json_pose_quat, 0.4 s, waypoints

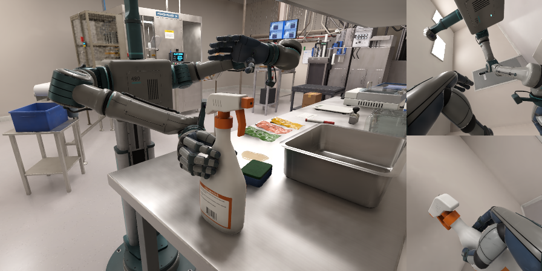R 744 -94 153, 98 18 -6, 19 -97 15, 35, tips 16 16 122, 21 66 123, 4 67 123, -13 67 120, -28 66 108. L 564 77 313, 39 -90 -20, 84 43 -31, 93, tips 15 10 122, 21 -103 119, 4 -105 123, -13 -106 119, -28 -102 98. Camera 1050 -343 329, -78 54 -33, 57 82 0
{"right": {"position": [0.744, -0.094, 0.153], "rotation": [0.010, -0.717, -0.122, -0.686], "gripper": 0.035, "thumb": [0.016, 0.016, 0.122], "index": [0.021, 0.066, 0.123], "middle": [0.004, 0.067, 0.123], "ring": [-0.013, 0.067, 0.120], "little": [-0.028, 0.066, 0.108]}, "left": {"position": [0.564, 0.077, 0.313], "rotation": [0.466, 0.315, 0.707, -0.428], "gripper": 0.093, "thumb": [0.015, 0.010, 0.122], "index": [0.021, -0.103, 0.119], "middle": [0.004, -0.105, 0.123], "ring": [-0.013, -0.106, 0.119], "little": [-0.028, -0.102, 0.098]}}

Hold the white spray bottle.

{"right": {"position": [0.727, -0.092, 0.170], "rotation": [0.025, -0.714, -0.140, -0.685], "gripper": 0.019, "thumb": [0.019, 0.054, 0.108], "index": [0.021, 0.043, 0.116], "middle": [0.004, 0.054, 0.118], "ring": [-0.012, 0.058, 0.117], "little": [-0.027, 0.059, 0.107]}, "left": {"position": [0.574, 0.055, 0.304]}}
